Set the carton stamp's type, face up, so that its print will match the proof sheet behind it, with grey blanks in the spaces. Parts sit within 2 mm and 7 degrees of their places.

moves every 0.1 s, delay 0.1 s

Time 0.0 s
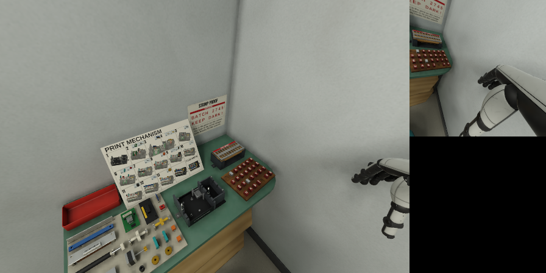C538 R620613314500600500529500596136t521485675i530648677m506649678r482650673l460647646e524545234

hold
Ri499500500m500498500
Ri497500500m500473498r500485502l500497502
Ri494500500m501437479r501441491l502469509
Ri493500499m502425446r502418458l509424494
Rm503449441r503434425l510416453
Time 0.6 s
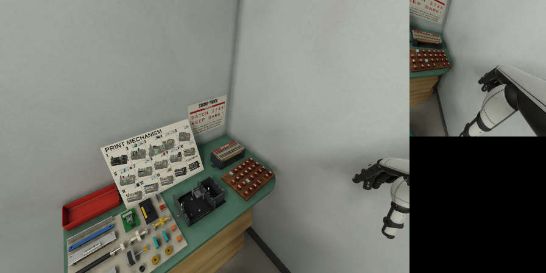C538 R620613314500600500529500596124t521485675i526649677m506612672r482622673l461635651e524545234

Rm502481461r502473443l505453435
Rr501495475l502490452
Rm500499492l500501485
Rm500500493r501500497l501500497
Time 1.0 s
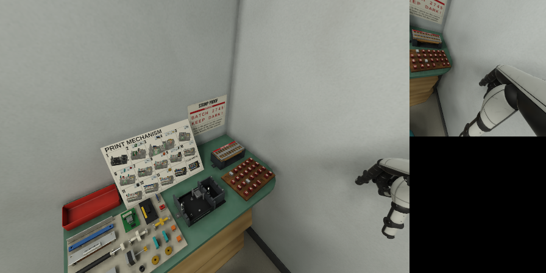C538 R620613314500600500529500596097t521484675i522643678m509562612r485557601l469555591e524545234

Rr501500497l501500497 B500499503
Rr500500497l501500497 B501496512
Rr500500497l500500498 B502491524
B504486535
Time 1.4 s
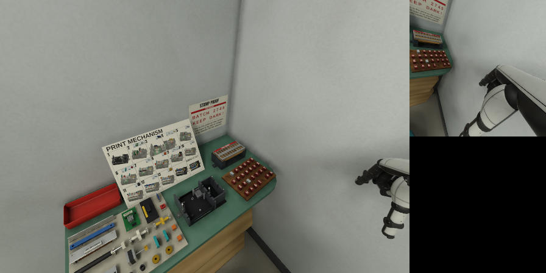C538 R619613314500600500528500596097t521484675i522643678m509562605r486556597l470555586e524545234

Rr500501498 B505482545
Rr500501498 B506479555
B506477562
B507474570
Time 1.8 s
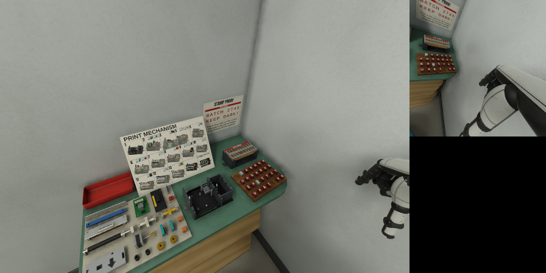C537 R620602313500600500527500596097t521484675i522643678m509562605r486557595l470555585e526533231

B508472574
B509471577
B509471577
B508472576
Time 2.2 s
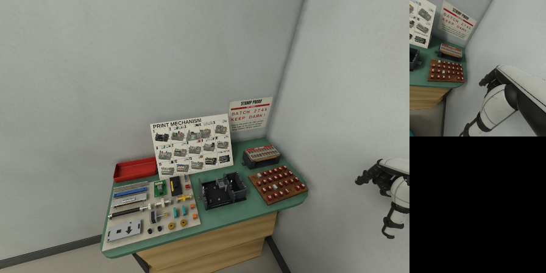C536 R613606316500600500526500596097t521484675i522643678m509562605r486557594l470555585e519538234

B508473573
B507474570
B507476562
B506480553
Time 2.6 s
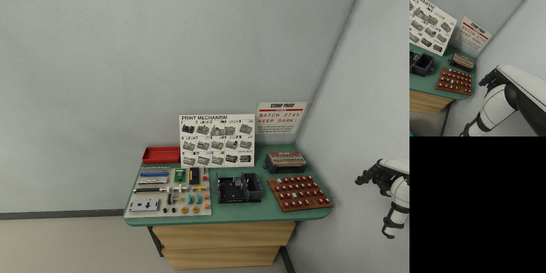C537 R617609319500600499522501597097t521484675i522643678m509562605r486557594l470555585e528541233

B504484544
B503488534
B502492522
B501496510
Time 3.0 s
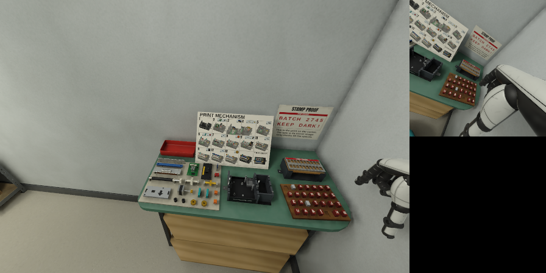C537 R619607313500600499528501596097t521484675i522643678m509562605r486557594l470555585e524539233

hold
hold
hold
hold
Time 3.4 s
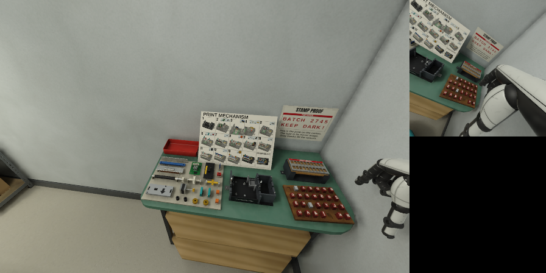C537 R618610314500600500528500596097t521484675i522643678m509562605r486557594l470555585e523541234

hold
R500504500e500504500
R500510500e500510500
R500516500e500517500
R500520500e500520500
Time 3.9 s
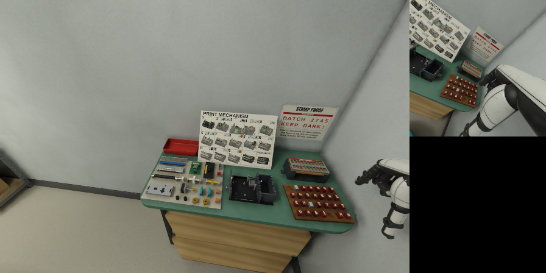C537 R614609312500600500528500596097t521484675i522643678m509562605r486557594l470555585e518540233

R500525500e500521500
R500525500e500520500
R500522500e500520500
R500520500e500521500
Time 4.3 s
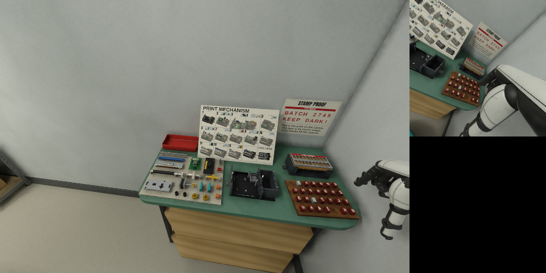C537 R614605317500600500529500596097t521484675i522643678m509562605r486557594l470555585e519534238

R500520500e500521500
R500521500e500521500
R500520500e500520500
R500519500e500520500
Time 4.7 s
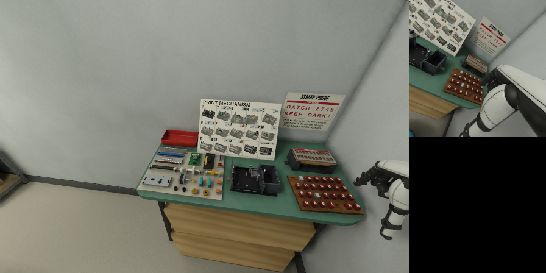C537 R623608313500600500528500596097t521484675i522643678m509562605r486557594l470555585e528538232

R500519500e500520500
R500519500e500520500
R500520500e500521500
R500520500e500521500
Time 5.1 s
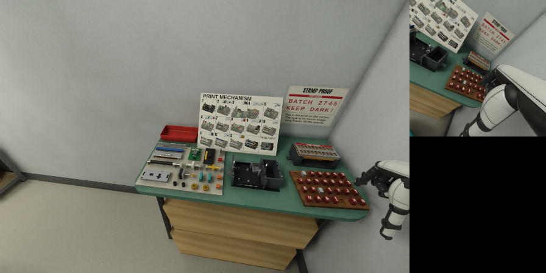C537 R619611316500600500528500596097t521484675i522643678m509562605r486557594l470555585e524541235

R500520500e500521500
R500519500e500520500
R500519500e500520500
R500518499e500521500
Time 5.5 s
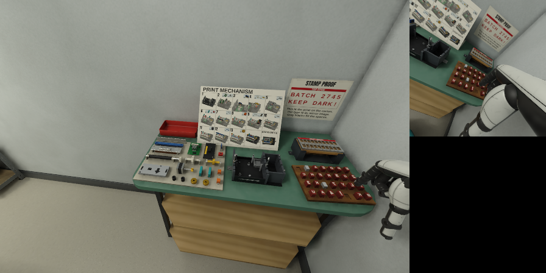C537 R615611311500600500528500596097t521484675i522643678m509562605r486557594l470555585e520541231

R500514499e499521500
R500507500e500513500
hold
hold
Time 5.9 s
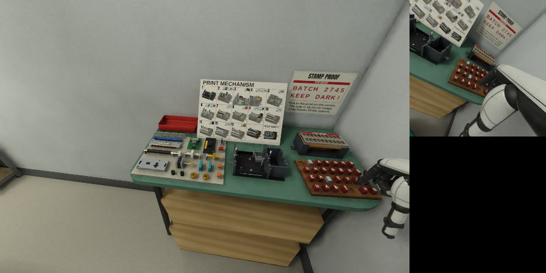C537 R619608313500600500529500596097t521484675i522643678m509562605r486557594l470555585e523540234

hold
R500501500
hold
R500500503
R502497510499499500500
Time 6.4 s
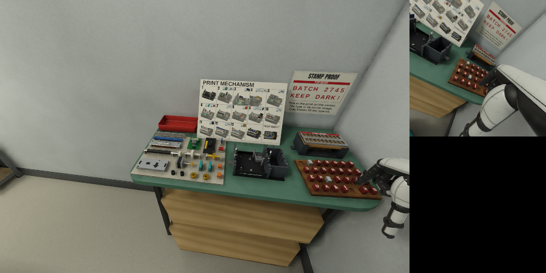C537 R619608313500600500529500596097t521484675i522643678m509562605r486557594l470555585e523540234

R504494520497498501500
R505491534495497501500
R506490543494496501500
R507490548494496501500
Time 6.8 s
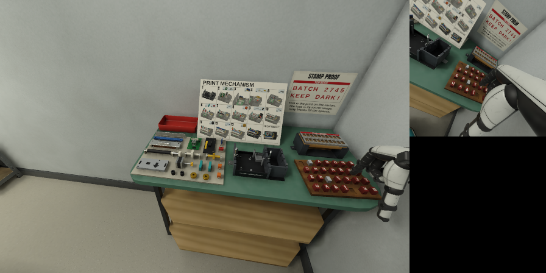C537 R621604327498600492524508597097t521484675i522643678m509562605r486557594l470555585e536537238

R508492551494495501500
R508495551495495502500
R507500549495496502500
R507507546495496501500
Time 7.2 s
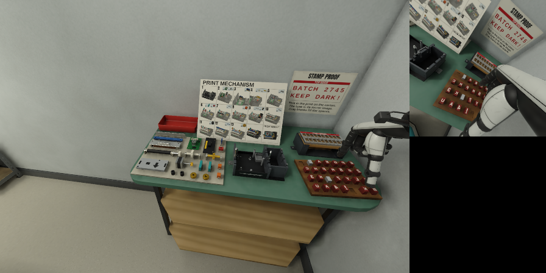C537 R625602348496598481518519597097t521484675i522643678m509562605r486557594l470555585e554537254

R505513538496496501500
R503516522
R501513508
R500506501502500499500
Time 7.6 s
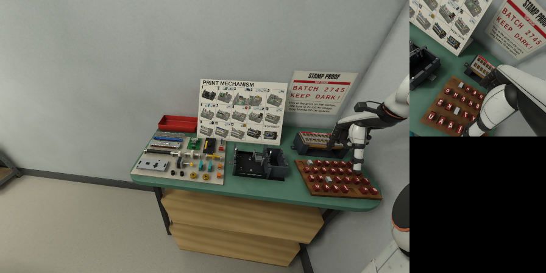C537 R626608359496597476514524596097t521484675i522643678m509562605r486557594l470555585e562540264

hold
hold
hold
hold
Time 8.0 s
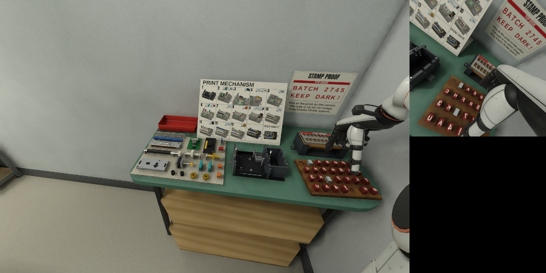C537 R626609359497597477514523596097t521484675i522643678m509562605r486557594l470555585e561540264

hold
R500498498
hold
hold
hold
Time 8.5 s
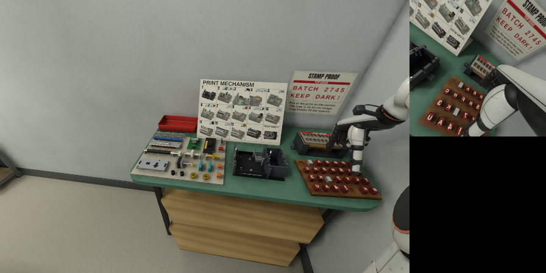C537 R626608359497597478514523596097t521484675i522643678m509562605r486557594l470555585e561539263

R501507501
R502514502
R503522502
R502525501500501500500
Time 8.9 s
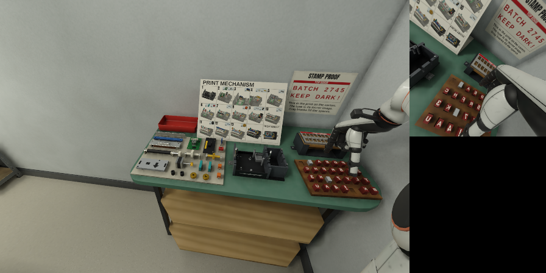C537 R627612360497597477514523596097t521484675i522643678m509562605r486557594l470555585e562540264

R501525501
R500520501500500500500
R500514500
R500509499
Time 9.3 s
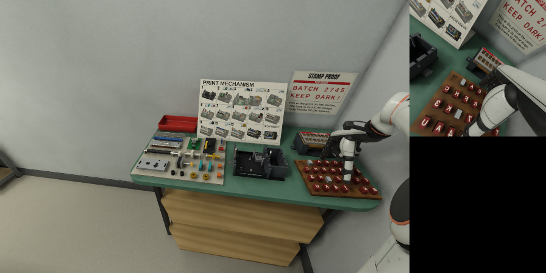C537 R628623360496597477514524596097t521484675i522643678m509562605r486557594l470555585e563540266

R500503497
R499501494i500506498
R499499490i500506498
R499499486
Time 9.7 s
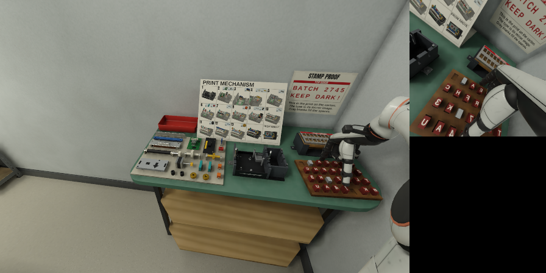C537 R628625359496597477514523596099t521484675i522647677m509562605r486557594l470555585e563540265

R499499485
R498499486
R499499491
hold
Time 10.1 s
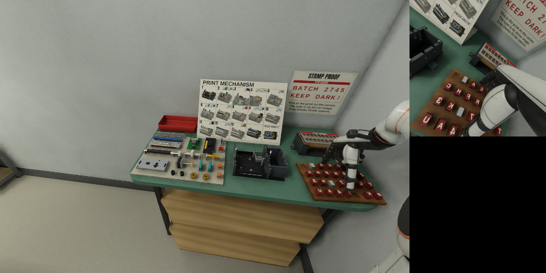C537 R627624353496597477514523596100t521484675i522650676m509562605r486557594l470555585e560539262

hold
R500489500t500503501i500499500
R500480501t500508501
R500481501t500511501
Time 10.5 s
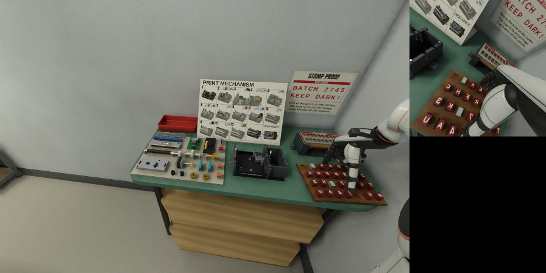C537 R627622353496597477514523596096t522486676i522646677m509562605r486557594l470555585e560539261

R500490500t500512500i500504499
R499494499t500512500
R499494499t500512500
R499494498501501500500t500514500
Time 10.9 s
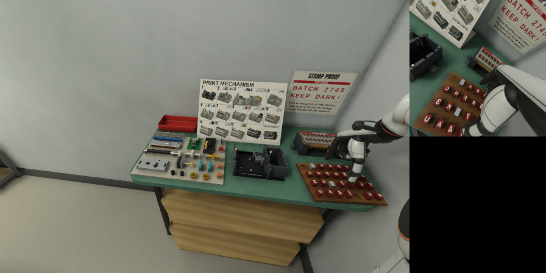C537 R627617353496597477514523596079t522505677i522648676m509562605r486557594l470555585e560539261

R499494498501502500500t500514500
R499494497501503499500t500512498
R498494497501503499500t500511492
R497494497502504499500t501511484
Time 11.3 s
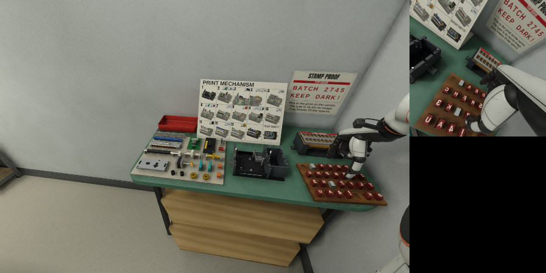C537 R627615353496598479518522596061t522522673i522649676m509562605r486557594l470555585e558538259

R498495496502504499500t500505488
R497496495502505499500t500502492
R497497495502505499500t501506492
R496497495502506499500t502512494
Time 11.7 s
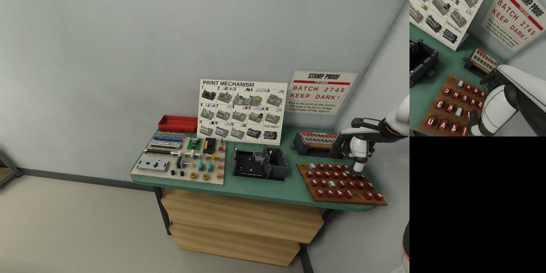C537 R626613352496598482525519595055t522529660i522649676m509562605r486557594l470555585e555537256

R497498495503506499500t502509496i500499500
R496499495503506499500t501510497i500489503m500500498r500500498l500501498
R496499495503506499500t500502500i499492502m500500501r499500500l500501500
R496499495503506498500t500503501i500490501m500500501
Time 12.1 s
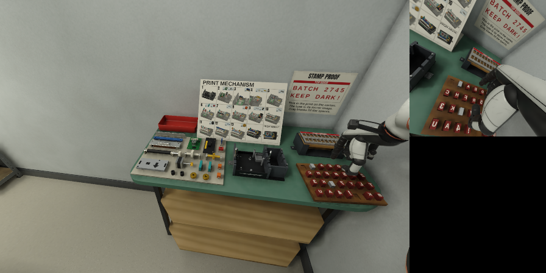C537 R624613350496599487535514593036t524543654i521640678m509562604r486557593l470556584e550536251

R496500494502506498500t500501501i500489500r500500501
R496501494502506499500i500490500
R497502495503506499500i500490499
R497502496503505499500i500490500
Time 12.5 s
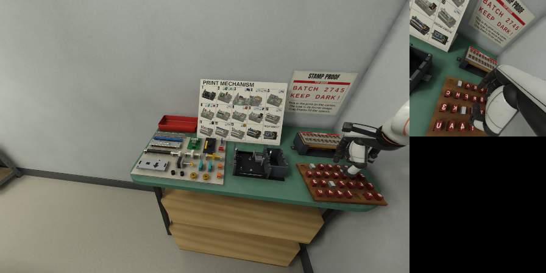C537 R623613348497599491543510590030t525544655i521628678m509562606r486557594l470556585e547536247

R496502496502505499500i500489500
R497502495502505499500t500495500i500488496
R497503495502505499500i500489491
R497503496502505499500i501489482
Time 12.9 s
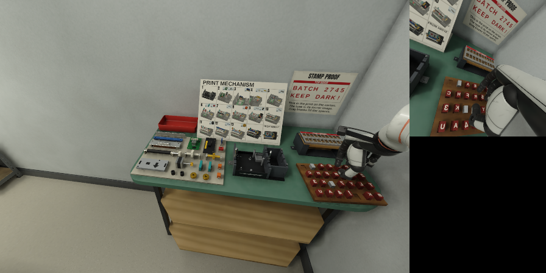C537 R622615346498600495550506587024t524541655i522612675m509562606r486557594l470556585e544536243

R497503497502504499500t499500500i502489483
R498503497501504499500t500501500i502490490
R498504496501504499500i501490497
R498504497501504499500t501501500i501494500
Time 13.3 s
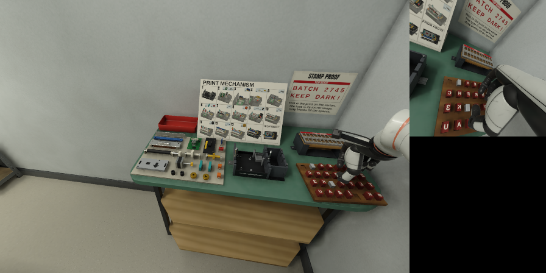C537 R621616345499600497556503583018t524540655i524597657m509562606r486557594l470556585e541536240

R498504497502503499500t500503500i501495500
R498505498501503500500t500502500i501496500
R499504498501502500500t500502500
R499505499t500499499i500498499
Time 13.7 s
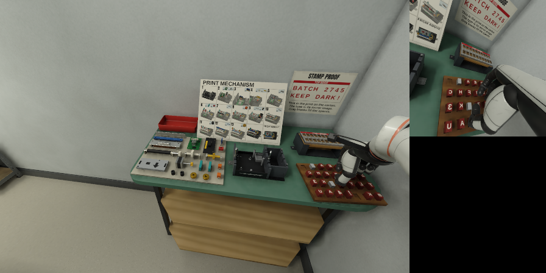C537 R620619344499600499560501580011t525543655i525590657m509562605r486557594l470556585e539537238

R499506499t500508496i501489495m500500497r500500497l501500497
R500509499t500501500i500499500m500501500r500500499l501499500
R500511499t500503500i500498500m500500499l501500500
R500508500t500497502i499505502m500500502r500500501l500500501
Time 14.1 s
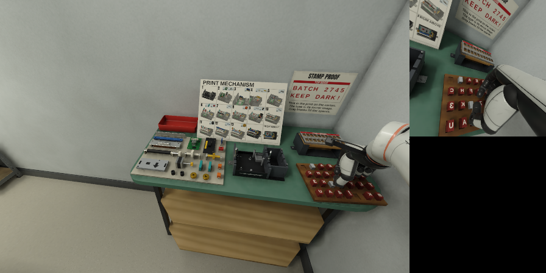C537 R620622344499600500560501580006t524546653i525586655m509562604r486557593l470555584e539537238

R500502500r500500501
hold
hold
hold
R500506499
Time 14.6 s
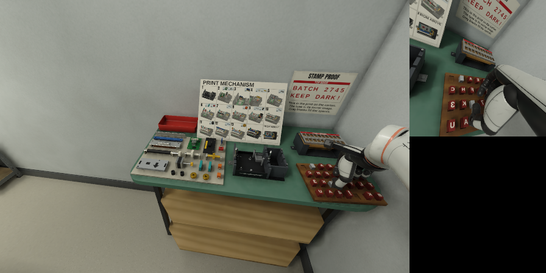C537 R620623344499600500560501580010t524544655i525589656m509562605r486557594l470556584e540537238

R500512499500501499500
R500513499
R499510499
R500507500
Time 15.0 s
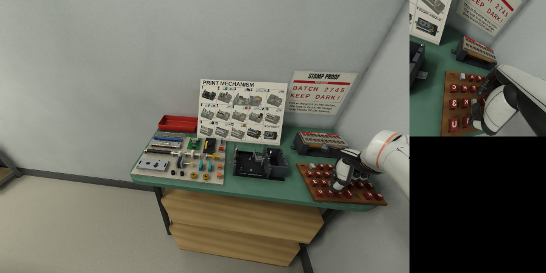C537 R620627344500600499561500580010t524544655i525589656m509562605r486557594l470556584e540536239

R500505500
R500503499
hold
hold
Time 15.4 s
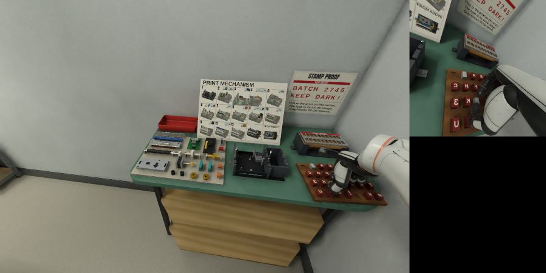C537 R620630344500600499561500580010t524544654i525589656m509562605r486557594l470556584e540536239

R500500500
hold
hold
hold
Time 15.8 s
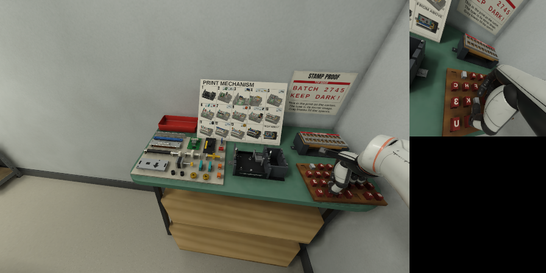C537 R620630344500600499561500580010t524544654i525589656m509562605r486557594l470556584e540536239

Rt500504500i500497500
Rt500506500i500495500
hold
Rt500499500i500499500
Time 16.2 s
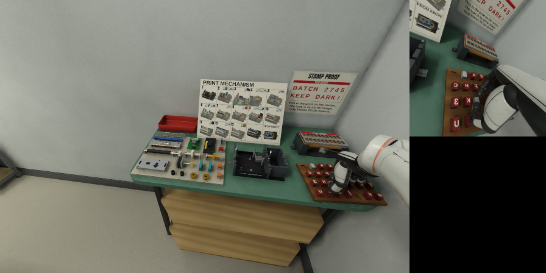C537 R620630344500600500561500580005t524547655i525587657m509562605r486557594l470556584e540536239

Rt500501498i500497498m500500499r500500499l500500499
Rt501503497i501495497m500499495r500500496l501500496
R500498500t501504498r500500496l501501496
R500491500m500500495r500500496l501501496
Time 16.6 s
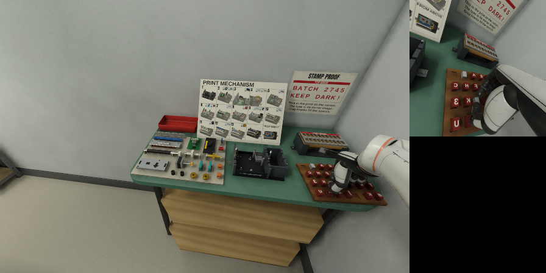C537 R620630344500600500561500580006t525546654i525586656m509561602r486557591l470556582e540536239

R501481502m500500495r500500496l501501496
R503469509499500501500m500500496r500500496
R507461518499501502500m500500496r500501496l500501497
R511462529498501503500m500500496r500501496l500501497
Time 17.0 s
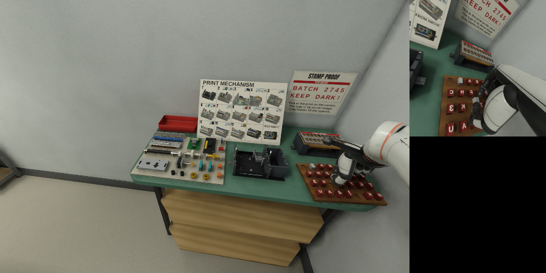C537 R621618348499600499561501579006t525546654i525586656m509561595r486557585l470557577e542536241

R515466538498501505500m500500496r499501496l500501497
R517476544497501506500m500501496r499501497l500501497
R518483548497502505500
R519491550498502505500m500502498r500502498
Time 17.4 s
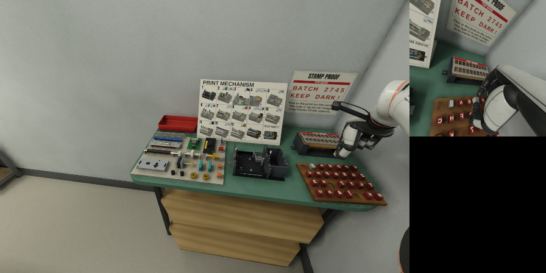C537 R627606364492600495562509578006t525546654i525586656m509562591r486558581l469559573e552537253

R519497551498502505500
R519506548498502505500
R517512543499502505500r499502499
R511514528500501503500
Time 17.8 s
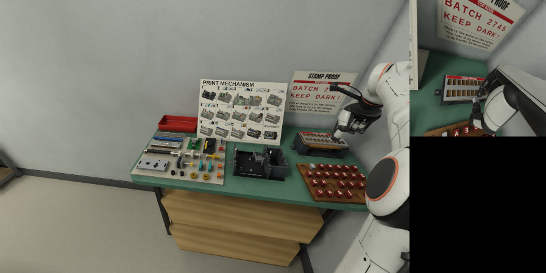C537 R635606385484598490564518575007t525546654i525586656m509563589r486560580l469559573e567545277

R505513514501501501500
R501508505
R500504501
R500500500
